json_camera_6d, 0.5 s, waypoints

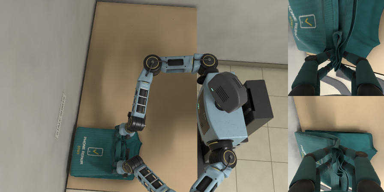R -125 207 1580, -40 34 85, 91 21 35, 3, tips 18 -10 128, 19 9 129, -19 10 129, -19 -9 129. L -131 384 1503, -40 33 86, 91 22 34, 1, tips 18 11 129, 19 -6 127, -19 -9 129, -19 8 128. Base. Camera 1651, 1 -38 -92
{"right": {"position": [-0.125, 0.207, 1.580], "rotation": [0.062, -0.918, 0.391, 0.915, 0.209, 0.346], "gripper": 0.003, "thumb": [0.018, -0.010, 0.128], "index": [0.019, 0.009, 0.129], "middle": [-0.019, 0.010, 0.129], "ring": [-0.019, -0.009, 0.129]}, "left": {"position": [-0.131, 0.384, 1.503], "rotation": [0.074, -0.919, 0.387, 0.914, 0.219, 0.343], "gripper": 0.001, "thumb": [0.018, 0.011, 0.129], "index": [0.019, -0.006, 0.127], "middle": [-0.019, -0.009, 0.129], "ring": [-0.019, 0.008, 0.128]}, "base": [0.000, 0.000, 0.000]}

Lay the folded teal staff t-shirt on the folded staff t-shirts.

{"right": {"position": [-0.103, 0.214, 1.599], "rotation": [0.065, -0.920, 0.387, 0.959, 0.164, 0.229], "gripper": 0.000, "thumb": [0.019, 0.008, 0.118], "index": [0.019, -0.021, 0.109], "middle": [-0.019, -0.021, 0.108], "ring": [-0.019, 0.020, 0.109]}, "left": {"position": [-0.109, 0.393, 1.525], "rotation": [0.074, -0.918, 0.389, 0.958, 0.174, 0.229], "gripper": 0.000, "thumb": [0.019, -0.009, 0.118], "index": [0.019, 0.020, 0.110], "middle": [-0.019, 0.020, 0.109], "ring": [-0.019, -0.021, 0.109]}, "base": [0.000, 0.000, 0.000]}
